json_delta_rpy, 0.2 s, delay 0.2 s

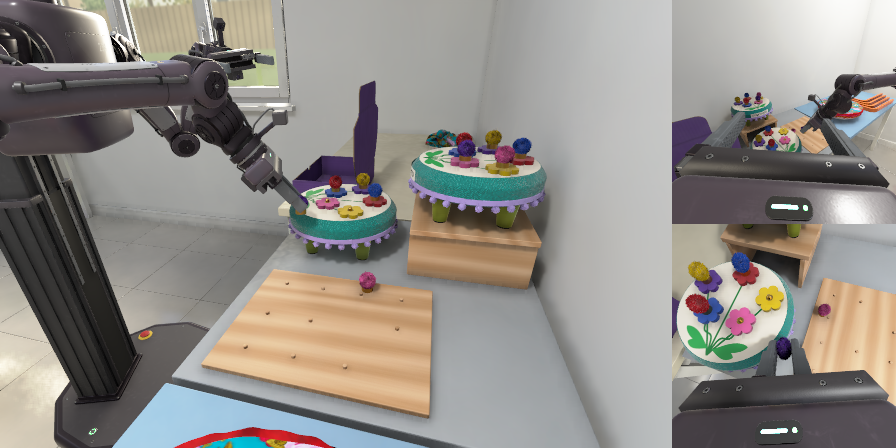R 550 -229 155, 62 3 -78, 4 -100 0, 19. L 445 91 402, 56 -83 -7, -83 -55 -12, 110. Base. Camera 564 -860 414, 8 89 -44, 99 -10 -2

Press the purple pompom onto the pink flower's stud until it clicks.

{"right": {"position": {"x": 19.8, "y": 27.5, "z": -1.7}, "rotation": {"roll": -0.1, "pitch": -0.3, "yaw": 1.9}, "grip": 0.13}, "left": {"position": {"x": 0.1, "y": 0.8, "z": -0.1}}}
